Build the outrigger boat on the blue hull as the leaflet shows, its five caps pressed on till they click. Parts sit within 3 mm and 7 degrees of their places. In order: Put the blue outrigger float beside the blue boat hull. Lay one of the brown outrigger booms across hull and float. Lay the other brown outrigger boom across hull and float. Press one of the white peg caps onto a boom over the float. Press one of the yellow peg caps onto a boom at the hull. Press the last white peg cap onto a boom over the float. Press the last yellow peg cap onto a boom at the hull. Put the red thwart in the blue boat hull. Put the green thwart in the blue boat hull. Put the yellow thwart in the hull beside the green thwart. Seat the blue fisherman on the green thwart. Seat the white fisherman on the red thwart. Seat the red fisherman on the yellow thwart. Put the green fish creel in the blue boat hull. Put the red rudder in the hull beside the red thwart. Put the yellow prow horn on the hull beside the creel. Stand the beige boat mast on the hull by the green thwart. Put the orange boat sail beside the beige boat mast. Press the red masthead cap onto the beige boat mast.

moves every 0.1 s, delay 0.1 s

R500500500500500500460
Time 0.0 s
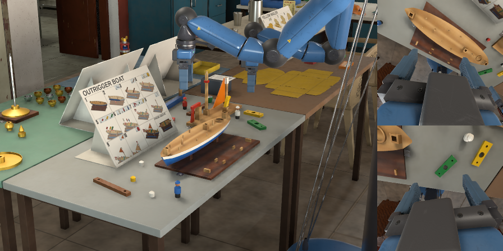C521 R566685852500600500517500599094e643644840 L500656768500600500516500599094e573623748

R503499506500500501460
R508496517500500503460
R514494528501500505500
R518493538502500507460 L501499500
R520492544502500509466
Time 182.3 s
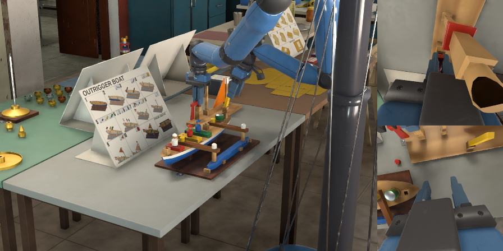C521 R548695858471594517551500586045e636663818 L512702867500600500586500449011e543634793

L484475467
L479485456
L477493452
L476497450
L476498450
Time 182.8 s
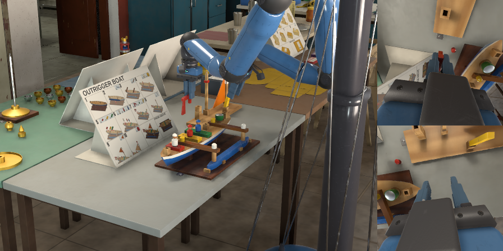C521 R548695858471594517551500586045e636663818 L500694844499600501586501449011e541647776

L476498451
L476498451
L476498450499500500500
L476498450
L475498451500500502500
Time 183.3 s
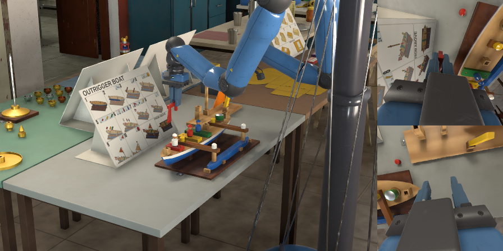C521 R548695858471594517551500586045e636663818 L487692817499600500586501449011e540654760

L475498452501500503500
L476497452501500503500
L476497452
L475497452499500502500
L475497451499500503500
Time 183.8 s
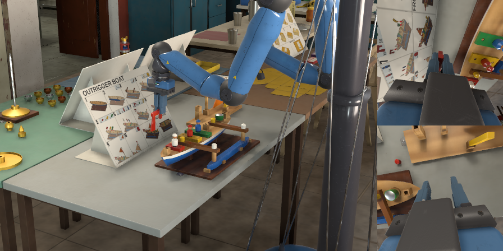C521 R548695858471594517551500586045e636663818 L472691790495600502586505449011e540657749

L476498451
L476497452499500501500
L476497452
L476497451498500500500
L476497451
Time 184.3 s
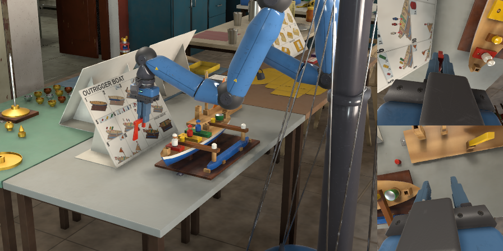C521 R548695858471594517551500586045e636663818 L459690763494600501586506449011e535657741

L476497451498500499500
L476497452498500498500
L477498452498499498500
L477498452499500498500
L477497452499500498500
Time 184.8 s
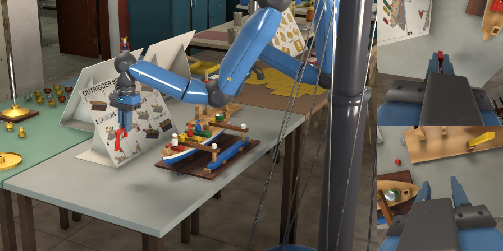C521 R548695858471594517551500586045e636663818 L445689736497600499586502449011e523652733

L479496456
L481497461
L485498469500500500500
L489498478
L494498489
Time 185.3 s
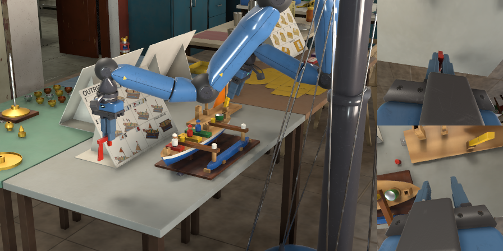C521 R548695858471594517551500586045e636663818 L435687716499600499586500449011e514646725

L499499497
L500499500499500500500
hold
hold
hold
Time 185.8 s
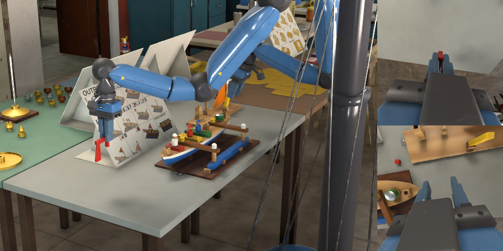C521 R548695858471594517551500586045e636663818 L435687716499600498586500449011e513645725

B497496500
B492488500
B487480500
B482473500
B478466500
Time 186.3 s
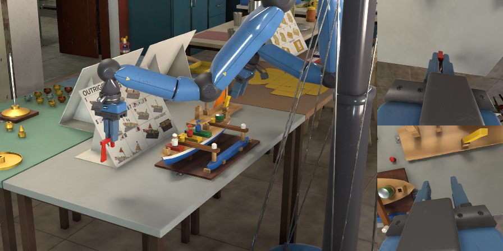C521 R556695862471594518551499586045e644663822 L443688719499600498586499449011e522645729

B476461500
L502499501 B474459500
B473459500
B474460500
B476462499
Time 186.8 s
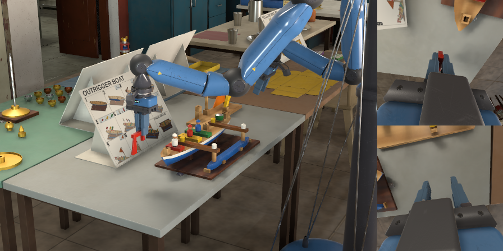C521 R581695874471594517551500586045e668663834 L468687732499600498586500449011e546645741

B478466499
B482472500
B486479500
R498500499500500500500 B491486500
hold
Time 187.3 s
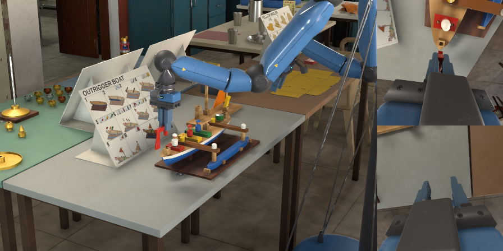C521 R596695882470594517551500586045e684663841 L483687740498600497586500449011e561645749

hold
hold
hold
hold
hold
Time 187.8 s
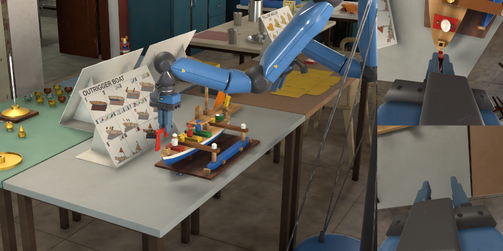C521 R595695881471594517551500586045e683663841 L482688739499600498586500449011e561645749

hold
hold
R499500499
hold
L500501500
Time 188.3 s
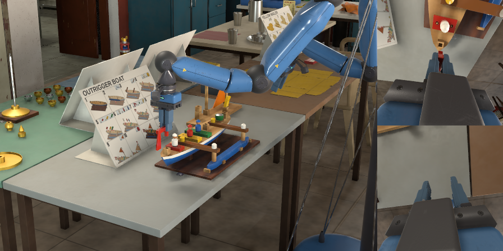C521 R596695881470594517551500586045e684663841 L482687740499600498586500449011e561645749

L501507500
L501513500
L501516500
L500515499
L500509499
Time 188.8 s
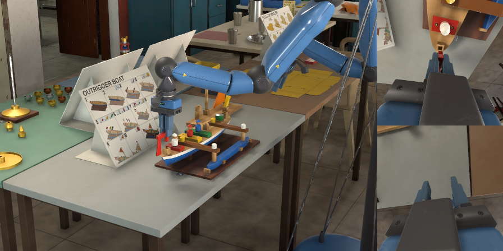C521 R596695881470594517551500586045e684663841 L483694739499600498586500449011e562646749

L500502500
hold
hold
L500500500
L500501500
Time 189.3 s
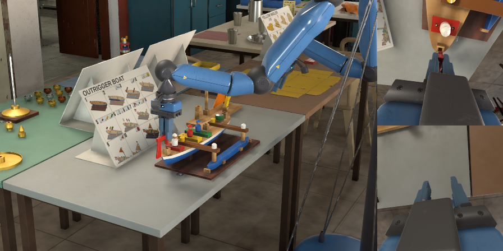C521 R596695881470594517551500586045e684663841 L483695739499600498586500449011e562646749

L500504500
L500508500
L500508500
L501506500
L501505500
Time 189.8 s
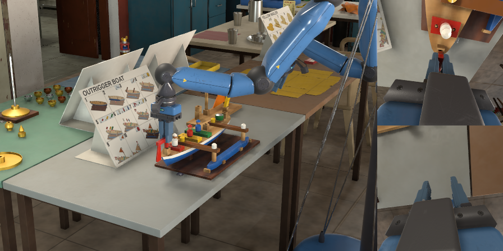C521 R596695881470594517551500586045e684663841 L483698739499600498586500449011e563646749

L500504500
L500503500
hold
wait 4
L500499500
hold
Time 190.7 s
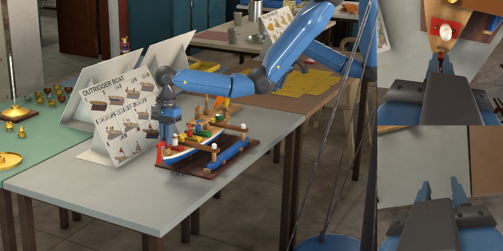C521 R596695881470594517551500586045e684663841 L483699739499600498586500449011e563646749

hold
L500502501
L500506501
L501509500
L501510500
L500506500
